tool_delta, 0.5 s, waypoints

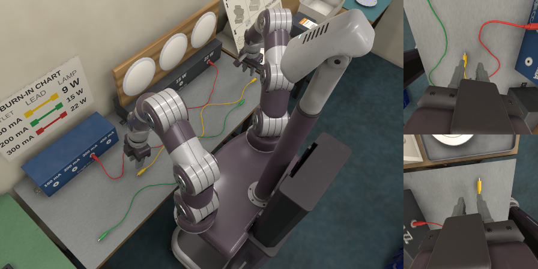R 280 1048 1042, 10 99 14, 81 0 -59, 30. L -175 1043 555, -14 99 -10, -62 -1 78, 30. Base. Camera 1118, 5 84 55, 100 -6 0

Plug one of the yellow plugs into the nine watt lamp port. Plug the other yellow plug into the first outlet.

R508525503496500516500 L482486504502500487500 B500500500
